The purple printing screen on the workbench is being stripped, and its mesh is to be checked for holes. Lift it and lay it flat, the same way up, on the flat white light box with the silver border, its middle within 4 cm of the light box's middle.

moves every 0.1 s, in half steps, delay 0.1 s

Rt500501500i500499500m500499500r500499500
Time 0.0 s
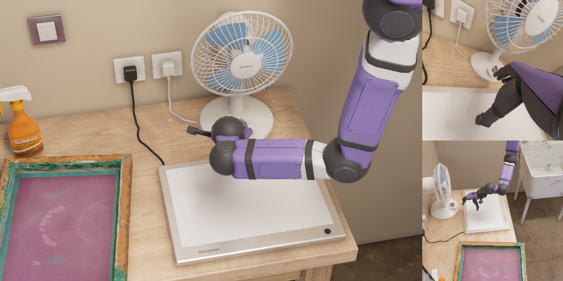C545 R507816567486598513531492595093t515490622i521603619m504605623r487605619l472601598e569756501

R498500498502498500500t500509500i500492502m500491500r500491500l500494503
R497498495502496500500t500512500i500490503m500488500r500488500l500492504
R491496491504492499500t500511500m500488500r500489500l500493504
R486494488508488499500t500511500i500491502m500488500r500490500l501494503
R481494479512484500500t500511500i500490501m500488500r500489500l501493503
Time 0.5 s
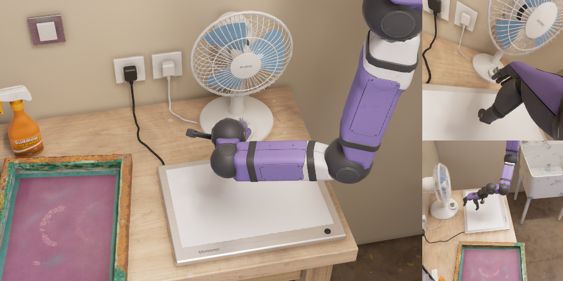C545 R505815565486598516525488596072t515504622i521592622m504590623r488591620l472593603e570756501

R475494474516478500500t500509500i500489501m500495500r500491500l501491503
R470494470518472503500t500506500i500494500m500495500r500497500l500496501
R468494469518470503500t501500500m500498500r500498500l500496501
R466494469520470503500t501513498i499491500m500493499
R464494469520470503500t500501500i500499500m500499500l499500500
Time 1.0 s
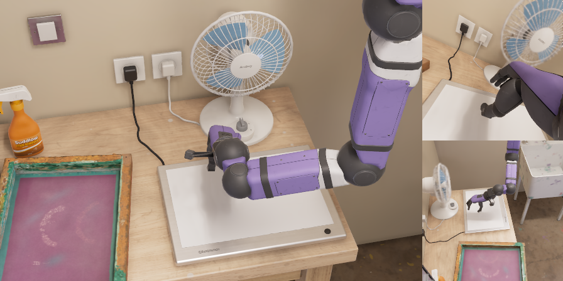C545 R497813558479594528501472596050t516515622i521580623m504581623r488582620l472584606e577756500

R466496467518470503500t500507499i500495500m500497500l500499500
R464496467518468504500t499495500i500504500m500502500l500498501
R464496469517468506500i500503500l500499501
R466498469515468506500
R462498468513468506500
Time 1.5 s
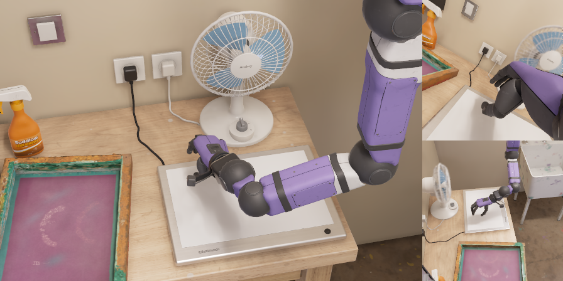C545 R487812549467588534475457587051t515515622i521581623m504581623r488582620l472583606e583756500

R464500469512466504500
R462500470512466504500
R464500471512466504500
R462500470510466503500
R462502470508464503500
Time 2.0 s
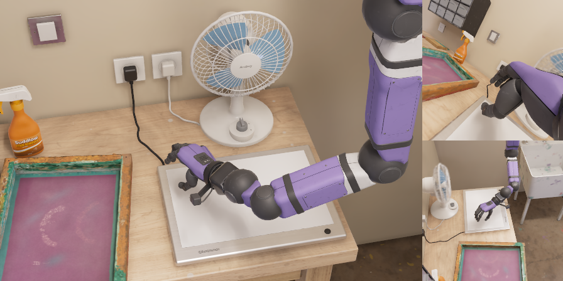C545 R477812541455583532454448572051t515514622i521581623m504581623r488582620l472583606e587756501

R461504472506464501500
R461504472506464499500
R460504472506464499500
R460506472506464499500
R459508474505464497500
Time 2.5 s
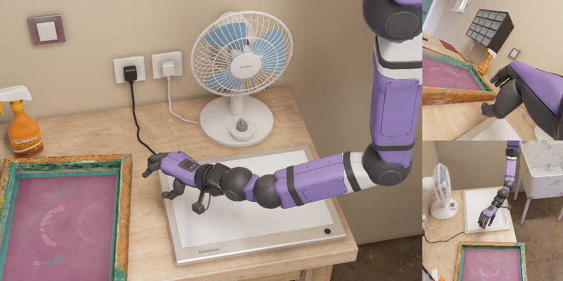C545 R465813532446582518431444547051t515514622i521581623m504581623r488582620l472583606e588756498

R457508476505464495500
R459510476505466493500
R459512476505466493500
R461516478505466491500
R464518483507468491500
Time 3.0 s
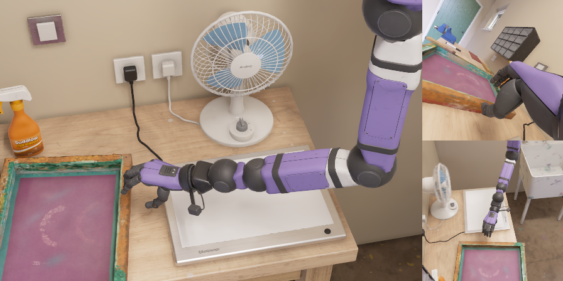C545 R455816525447584506418447522051t515514622i521581623m504581623r488582620l472583606e581756498

R470518486505472493500
R473516488505478493500
R479516493505482495500
R484516496503484494500
R490512499503488496500
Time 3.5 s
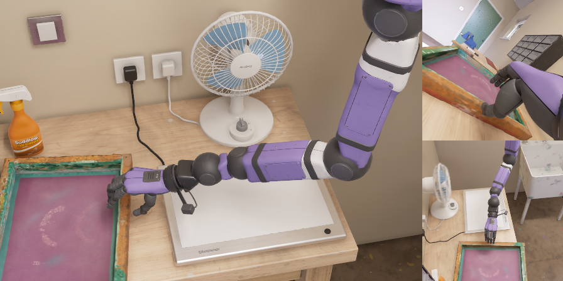C545 R448821521452588499412452499051t515514622i521581623m504581623r488582620l472583606e568756504

R492506499502494498500
R498504500500498498500
hold
hold
hold
R500510498501500496500
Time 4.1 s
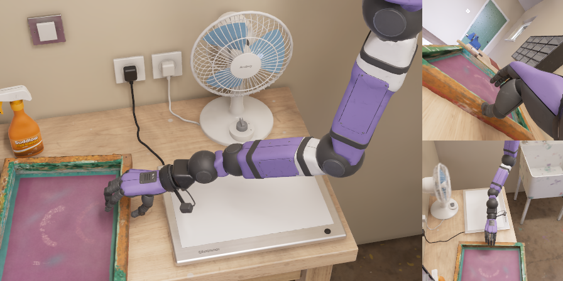C545 R447822521453588498412453496051t515514622i521581623m504581623r488582620l472583606e566755505

R503522496501500492500
R500536498500500488500
R498546500500500484500
R496542501502500486500
R498534500502500488500
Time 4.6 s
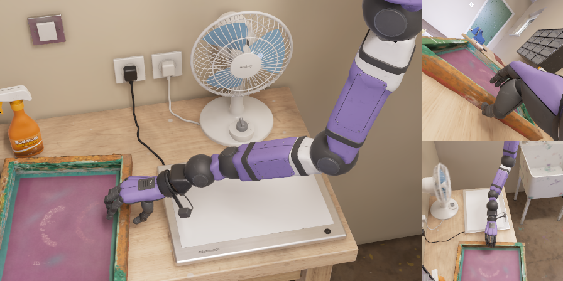C545 R447831521462593498407462496051t515514622i521581623m504581623r488582620l472583606e561755506

R500524500499500492500
R498514500499500494500
hold
hold
R502502500
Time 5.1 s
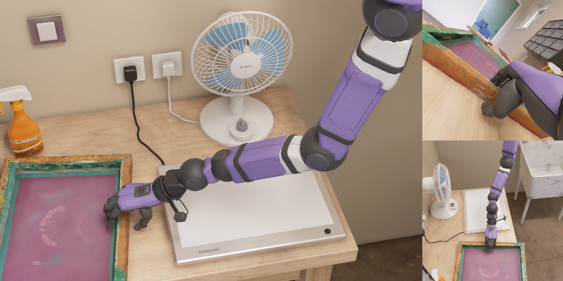C545 R447835521468595498405468496051t515514621i521581623m504581623r488582620l472583606e558754507

hold
Rt500502501i500497500m500496500r500496500l500496501
R500502498t500503501i500496500m500495500r500495500l501495501
Ri500496500r500495500l501495501
R500504498t500502500i500495500m500495500r500494500l500495501
R500504500t500502500i500495500m500496500r500494500l500495501
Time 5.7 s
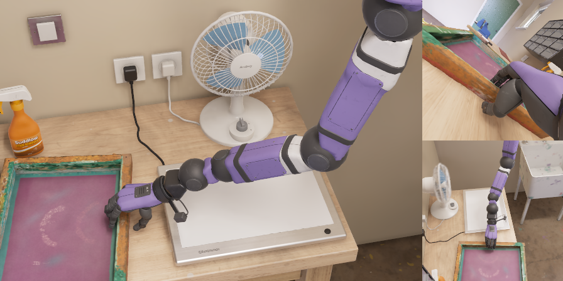C545 R447835521468595498405468496043t515518622i521576623m504575623r488576620l473577607e558754507

R500504502t500502500i500494500m500496500r500494500l500495500
R500504502t500503500i500494500m500496500r500494500l500495500
R500504500t500504500i500498500m500496500r500494500l500495500
Rt500504500m500496500r500493499l500501500
R504504501t500505500m500496500r500499499
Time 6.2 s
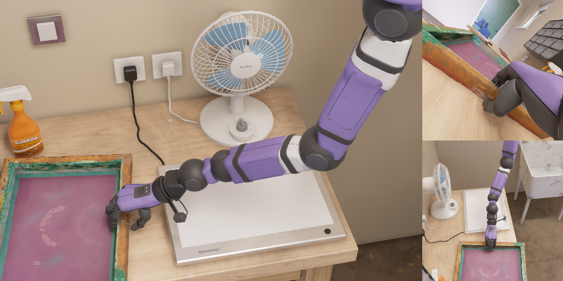C545 R447836521468595498405468495032t515522622i521571623m504569623r487568620l472572608e557754508

R504504501t500505500m500496500l500501500
Rt500505500m500501500
Rt500505500m500501500r500499500
Rt501508498i500493499m500496499l500498500
Rt503524491i500483497m500489497r500496499l500497500
R500494498500502498500t505538480i499475493m500485495r501492498l500496500
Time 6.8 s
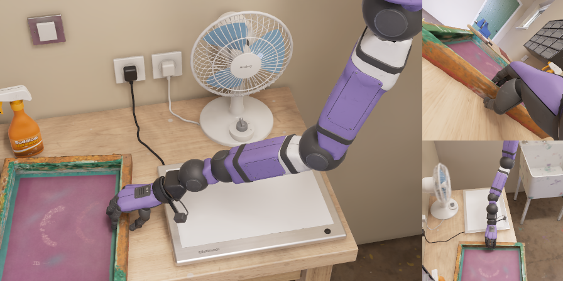C545 R447836521468595498405468495026t515528622i521571623m504568623r487570620l472573608e557754508

R499482494501502494500t506541477i499474492m501485494r501492498l500495500
R493460491501502490500t506542476i499475492m501485494l500495500
R485436492500504486500
R481420491499504480500i499477493
R478406487500504474500l501496500
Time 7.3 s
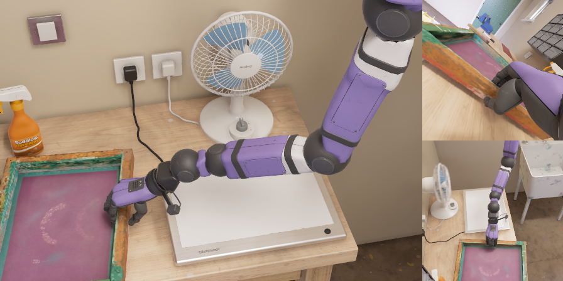C545 R447828519480598499402480497023t515528622i521567622m504565623r488567619l472570608e559754506

R474400484500506472500
R473402480500508470500
R471408480498510469500
R469410477498510469500
R469414479498510469500
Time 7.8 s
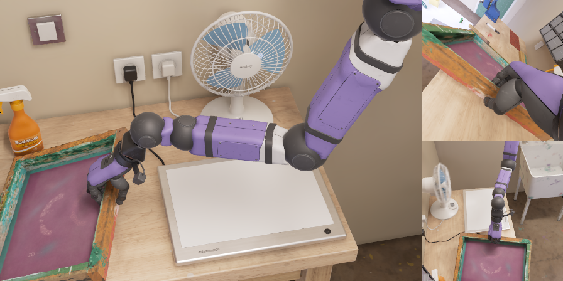C545 R442804514511599500401511503023t515528622i520567623m504565623r488567619l472570608e548751506

R467418479498510469500
R464422483496510469500
R466426485496510469500
R467430491496508471500
R467436493496506471500
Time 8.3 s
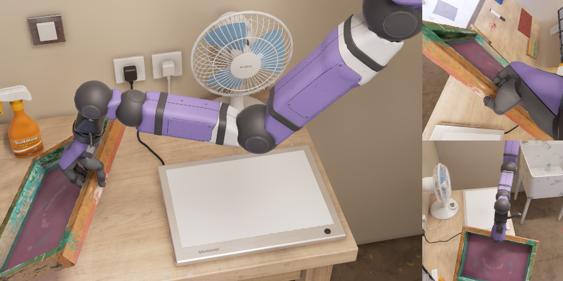C545 R435783509542591495410542511023t516528622i520568623m504565623r488566619l472569608e524739506

R471444494497506475500
R474448496499506482500
R478448497498502488500
R476438497499500494500
R480434499t503541476i500473491l501498500
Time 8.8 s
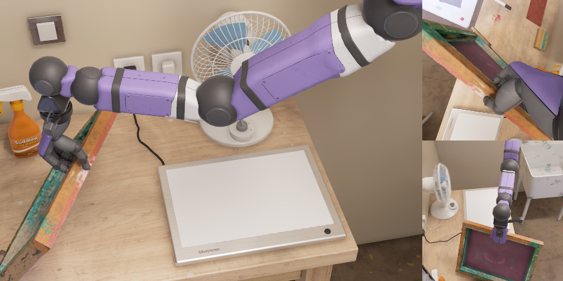C545 R429767508561579490422562513024t517529622i520569623m504566623r488566619l472569608e502718506

R482436499
R486448500
R488462498
R494480499
Rt502541477i502474492l501499500
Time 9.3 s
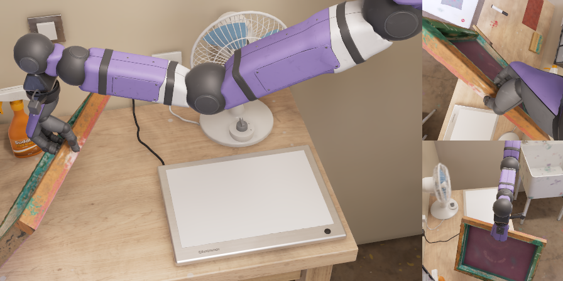C545 R426755507561579490422562513023t517529621i518569623m504566623r488566619l473569608e499713506

hold
R496496501501500506500
Rt502541477l501500500
R498496502501500506500
hold
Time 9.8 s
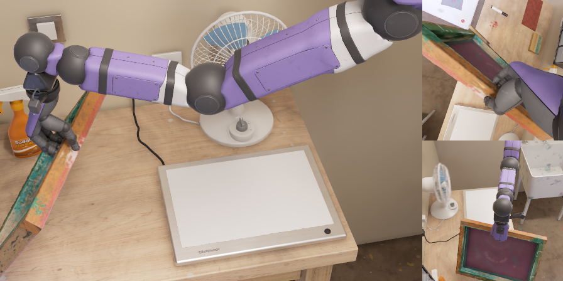C545 R426756508560579490422561513023t515529621i521568623m504566623r488568619l474571608e499714506

Ri499475493r500493498l499499500
R496496499503500507500
R496496499
B500502498
Rt503540478i498473492l500497500 B500508492
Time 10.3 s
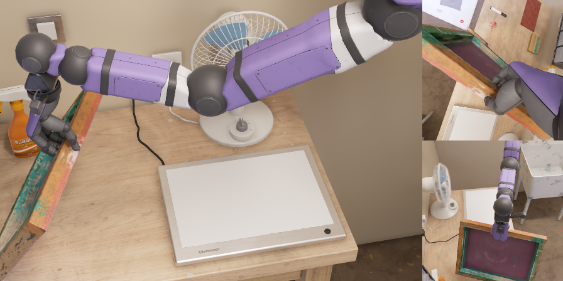C545 R426756508559580491421560513024t515529621i522570623m504566623r488568619l473572608e500714506

B500517482
B500527473
B499535464
B498543456
B497550449
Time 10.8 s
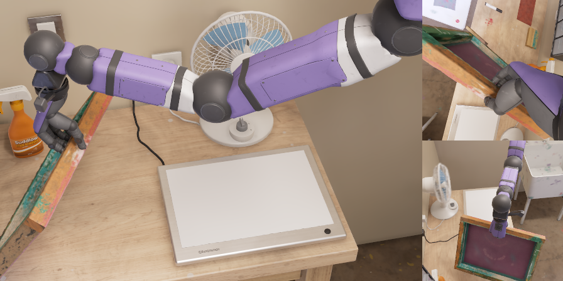C545 R431756509558580484423560522024t514529621i523569623m504566623r488568619l473572608e504714500

B494556444
B490561439
B487564435
R498496500501500504500t505541478r500493498l499496500 B484566433
B480566433
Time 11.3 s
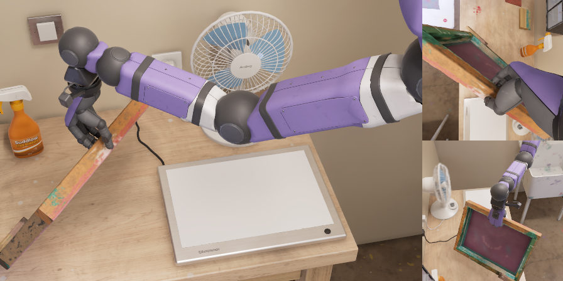C545 R448756510553580471431560539024t515529622i523569623m504566623r488568619l473572608e516714484

R496496501501500504500 B477564434
Rl500495500 B475560436
R496494501 B473555439
B473550443
B475543449
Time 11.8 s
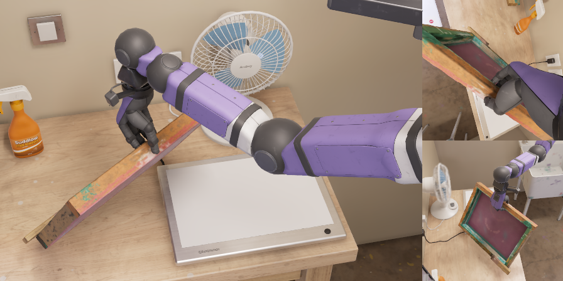C545 R470756507545580460441560553024t515529622i522569623m504566623r487568619l473571608e530714469

B476536456
B479528463
B484521472
B489514481
B494507490
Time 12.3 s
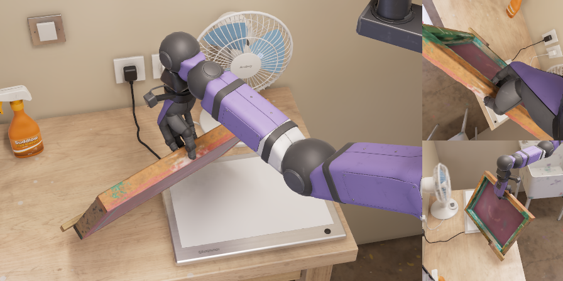C545 R488756504538580453449560561024t516529622i523569623m504566623r487567619l473570608e543714455

hold
hold
hold
hold
R499496504
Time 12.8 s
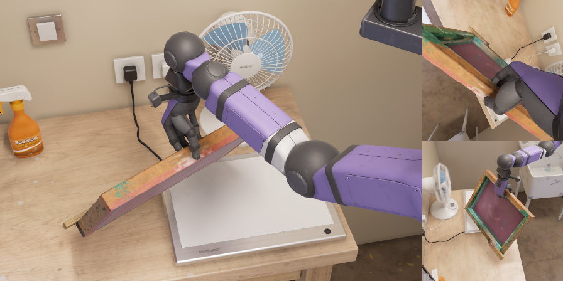C545 R489756504538580453449560562024t516529622i522569623m504566623r487567619l473570608e544714455

R510496514503502505500
R523494525503504505500
R541494540503508505500
R555496552503510505500
R572500561504514503500
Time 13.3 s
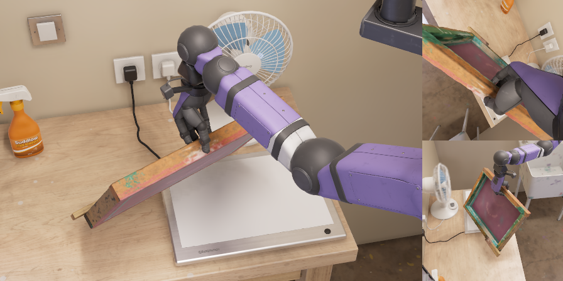C545 R498756512534580451451560564024t516529622i523569623m504566623r487567619l473570608e548715458

R582502564506516503500
R590508561508518503500
R591516553509518505500
R581524542509516505500
R569528528510512503500
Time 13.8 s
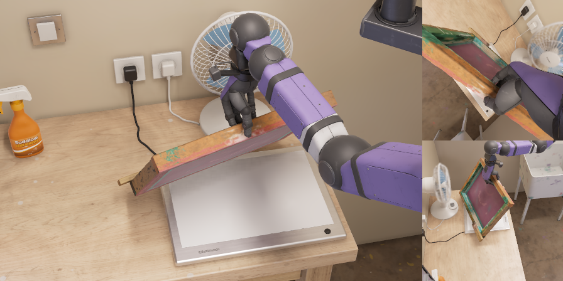C545 R521760526525582449461557573024t516529622i522569623m504566623r487567619l473570608e562720463

R550528517510506503500i498473491r501495499l501497500
R536528505510502503500
R521528493511500506500
R515530482513500508500
R514532472517500508500l500498500
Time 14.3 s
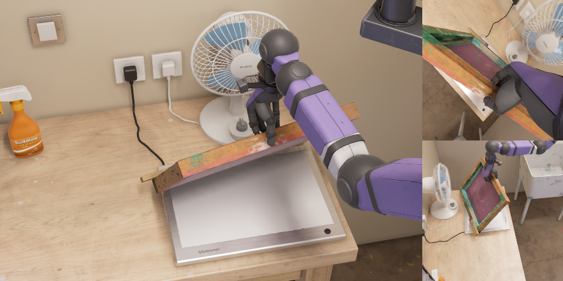C545 R530769526520586453462551577024t516528622i523568623m504566623r488567619l474571608e569730457

R515532464521500509500
R521536454525500510500
R521540452527500512500
R521546450525502512500
R517546454525502512500
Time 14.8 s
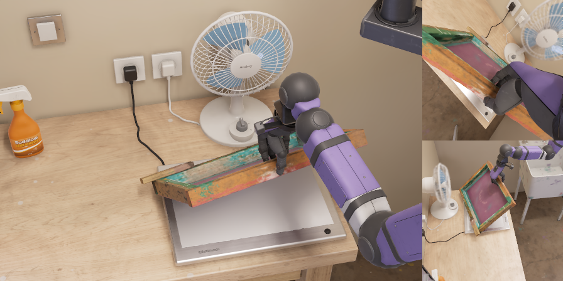C545 R535781515513594470459533585023t515528622i523568623m504566623r488567619l474571608e579747436

R516548458527500512500
R513550463527500512500
R510554475527502512500
R502554486527502512500
R499558496527502512500
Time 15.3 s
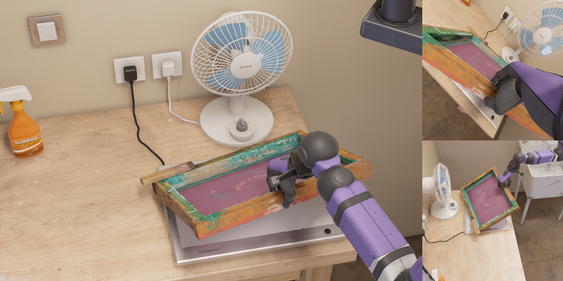C545 R538795507504599488458512590023t515528622i523567623m504566623r488567619l474571608e588754418

R495560503529502512500
R493564509529502512500
R490564513529502512500
R490562513529502512500
R490558511527502510500
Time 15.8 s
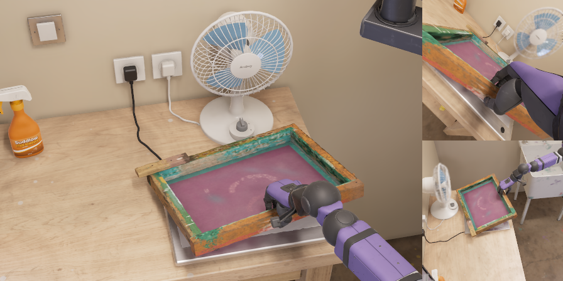C545 R536813509494599510459489591023t515528622i523567623m504565623r488567619l474571608e593756408

R495552507525502510500
R497544506523502509500
R500534502519502507500
R498524500515500506500t505542476r500494498l499498500
R500516500512500504500
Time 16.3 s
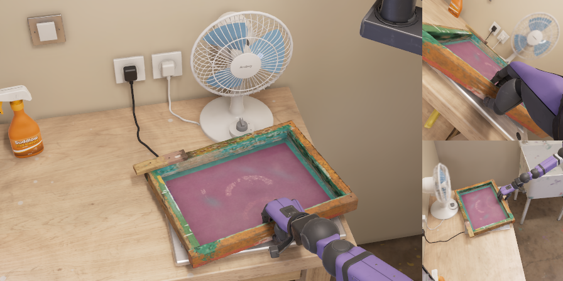C545 R534827510487596526462471588023t515528622i523567623m504565623r488567619l473571608e593756406

R502510500510500503500
R500504500510500501500l500497500
R500502500
hold
hold
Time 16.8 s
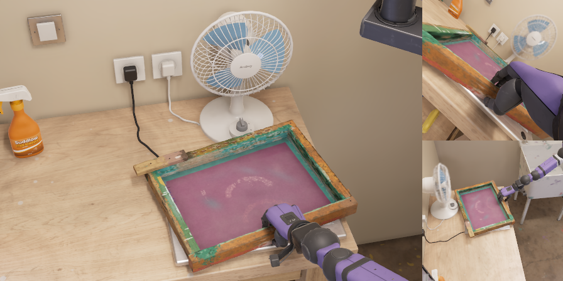C545 R535830510487595529462468587023t515527622i523566623m504565623r488567619l473571608e593756406

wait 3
R499494504
hold
Rt506543477i496476492r500495499l501497500
hold
hold
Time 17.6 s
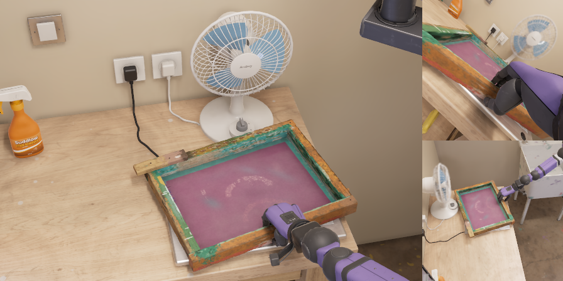C545 R534830510487595529462468587023t514527622i518567622m504565623r488567619l473571608e593756407

R500502502500502500500t505534485i501483496m501489496r500496499l500498500
R500506502t502512497i501494499m501496499r500499500l500499500
R498502500502500502500t500499500i501501500m500501500r500501500l500501500
Rt500499499i501503500m500503500r500503500l500503500
R500498498t500498499i501504500m500504500r500504500l500504500
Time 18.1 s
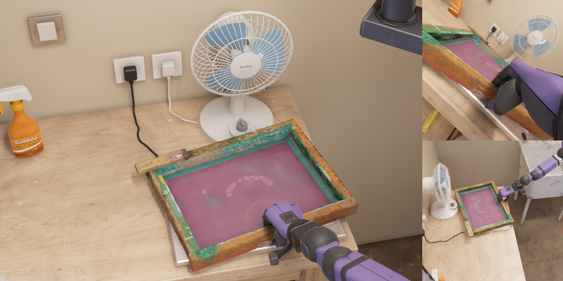C545 R534830511487595529462468587028t514524622i519568622m504567623r487568619l473571608e592756407

R500494498t500497499i500504500m500504500r500505500l500505500
R502490498502500500500t501489500i500512501m500511500r500511500l500511498
R502484498504500501500t501484500i501518500m500517499r500515500l500515497
R502470498508500503500t501488501l499511497
R501454496509500505500t500494500i501506500l499504499
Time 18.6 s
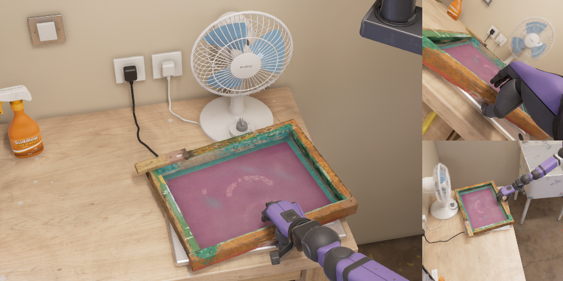C545 R534826511486594532462465586060t515510622i520587623m504584623r487584620l473587605e594756405

R503438490513500506500t500499500i501499500
R506424483517500506500
R514414470519500509500
R520412456521500509500
R526424443521502509500
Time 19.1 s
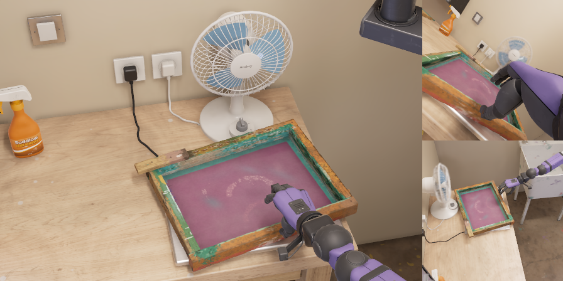C545 R537805505480586546465449579062t515509622i521586623m504586622r487586620l472587605e603756391

R527436435521500509500
R527454439517500508500
R523470451513500506500
R515482468510500503500
R509490479506500503500
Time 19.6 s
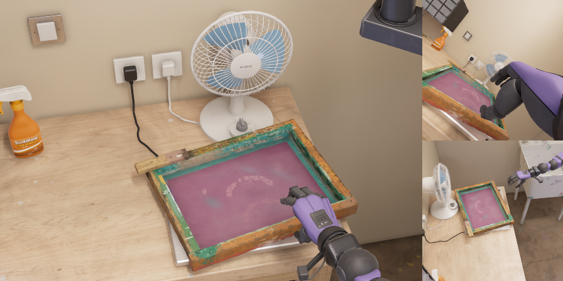C545 R543793491475578558469437571062t515509622i521586623m504586622r487586620l472587605e615752377

R503494490
hold
hold
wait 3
R500502498
hold
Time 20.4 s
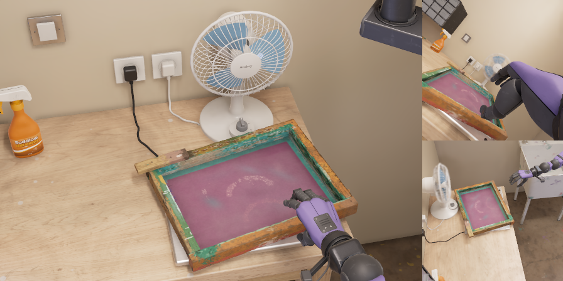C545 R544792490474577559469436570062t515509622i521586623m504586622r487586620l472587605e616752376

hold
hold
hold
hold
hold
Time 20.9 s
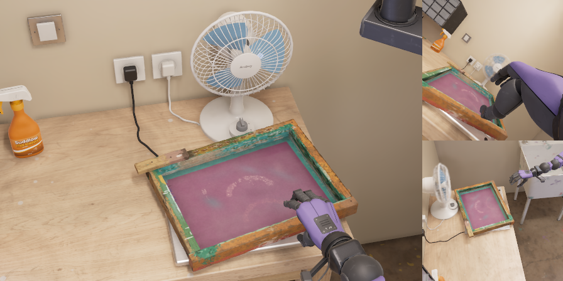C545 R544792489474577559469436570062t515509622i521586623m504586622r487586620l472587605e616752376

hold
hold
hold
hold
hold
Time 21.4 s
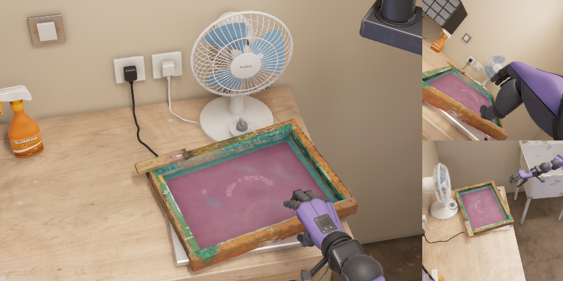C545 R544792489474577559469436570062t515509622i521586623m504586622r487586620l472587605e616752376

done
